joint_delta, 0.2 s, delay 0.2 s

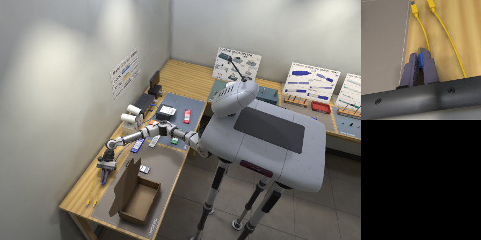R joints 20 73 -85 80 -65 60 -63, 742 368 30, -23 75 -62, 94 32 4, 10. Torso joints 590. Base. Camera 64 825 1276, 29 -66 -70, -89 -45 6

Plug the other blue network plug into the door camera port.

R516497490530484485507509 B500500500
